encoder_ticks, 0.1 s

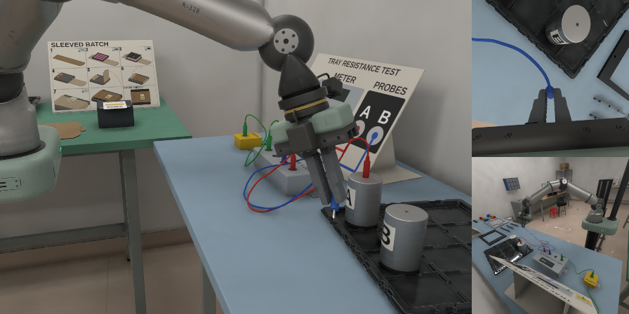R joints 64 55 38 67 -43 48 -60, 558 -522 939, 25 -27 -93, 57 -73 37, 11. Torso joints 507. Camera 253 -1042 1192, 28 91 -32, 96 -29 0
2777,2674,2475,2807,1563,2599,1368,11,507

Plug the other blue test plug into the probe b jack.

2782,2692,2496,2765,1614,2602,1408,0,507
